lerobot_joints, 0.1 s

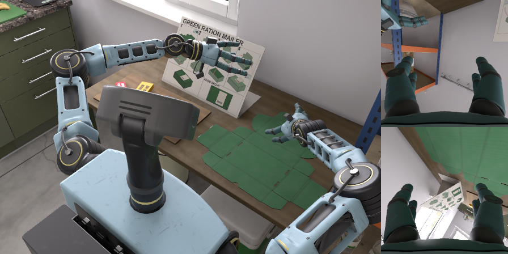R joints 110 20 -128 77 -73 10 60, 683 -7 1029, 61 56 -56, -78 31 -54, 112, tips 19 -66 131, 19 66 131, -19 66 131, -19 -66 131. L joints 123 59 -118 93 -37 19 57, 652 184 1217, 72 -65 -26, 65 76 -9, 112, tips 19 66 131, 19 -66 131, -19 -66 131, -19 66 131. Torso joints 704. Base. Camera -209 -310 1815, 58 46 -68, 63 -77 1
{"right_j1.pos": 109.8, "right_j2.pos": 20.4, "right_j3.pos": -128.2, "right_j4.pos": 77.1, "right_j5.pos": -73.2, "right_j6.pos": 10.4, "right_j7.pos": 60.4, "right_grip.pos": 100, "right_thumb_x.pos": 18.6, "right_thumb_y.pos": -65.9, "right_thumb_z.pos": 131.1, "right_index_x.pos": 18.6, "right_index_y.pos": 65.8, "right_index_z.pos": 131.2, "right_middle_x.pos": -18.6, "right_middle_y.pos": 65.9, "right_middle_z.pos": 131.1, "right_ring_x.pos": -18.6, "right_ring_y.pos": -65.8, "right_ring_z.pos": 131.2, "left_j1.pos": 122.9, "left_j2.pos": 58.6, "left_j3.pos": -118.3, "left_j4.pos": 93.5, "left_j5.pos": -36.6, "left_j6.pos": 18.5, "left_j7.pos": 56.6, "left_grip.pos": 100, "left_thumb_x.pos": 18.6, "left_thumb_y.pos": 66.1, "left_thumb_z.pos": 131.1, "left_index_x.pos": 18.6, "left_index_y.pos": -66.1, "left_index_z.pos": 131.1, "left_middle_x.pos": -18.6, "left_middle_y.pos": -66.1, "left_middle_z.pos": 131.1, "left_ring_x.pos": -18.6, "left_ring_y.pos": 66.0, "left_ring_z.pos": 131.1, "t1.pos": 704.2, "forward.pos": 0.0, "left.pos": 0.0, "turn_left.pos": 0.0}

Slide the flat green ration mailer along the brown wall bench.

{"right_j1.pos": 115.7, "right_j2.pos": 18.1, "right_j3.pos": -138.5, "right_j4.pos": 80.9, "right_j5.pos": -106.7, "right_j6.pos": 10.1, "right_j7.pos": 95.5, "right_grip.pos": 100, "right_thumb_x.pos": 18.6, "right_thumb_y.pos": -65.8, "right_thumb_z.pos": 131.2, "right_index_x.pos": 18.6, "right_index_y.pos": 65.7, "right_index_z.pos": 131.2, "right_middle_x.pos": -18.6, "right_middle_y.pos": 65.7, "right_middle_z.pos": 131.2, "right_ring_x.pos": -18.6, "right_ring_y.pos": -65.7, "right_ring_z.pos": 131.2, "left_j1.pos": 121.5, "left_j2.pos": 55.3, "left_j3.pos": -120.8, "left_j4.pos": 89.8, "left_j5.pos": -42.2, "left_j6.pos": 21.2, "left_j7.pos": 50.4, "left_grip.pos": 100, "left_thumb_x.pos": 18.6, "left_thumb_y.pos": 66.1, "left_thumb_z.pos": 131.1, "left_index_x.pos": 18.6, "left_index_y.pos": -66.1, "left_index_z.pos": 131.1, "left_middle_x.pos": -18.6, "left_middle_y.pos": -66.1, "left_middle_z.pos": 131.1, "left_ring_x.pos": -18.6, "left_ring_y.pos": 66.1, "left_ring_z.pos": 131.0, "t1.pos": 704.5, "forward.pos": 0.0, "left.pos": 0.0, "turn_left.pos": 0.0}
